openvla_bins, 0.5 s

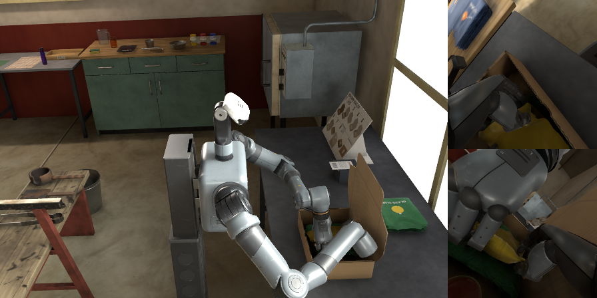R 497 363 1668, 15 57 81, -6 -81 58, 19, tips 17 29 123, 25 65 125, 6 64 124, -14 67 121. L 381 376 1661, 15 57 81, -7 -81 58, 18, tips 17 -30 123, 25 -64 126, 6 -64 125, -14 -64 121. Base. Camera 1210, -4 -87 -48

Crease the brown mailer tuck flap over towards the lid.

128 130 128 128 128 128 85 128 129 128 128 128 128 128 131 128 128 128 128 128 130 128 128 128 129 78 127 127 128 128 128 128 128 126 129 128 126 128 128 128 128
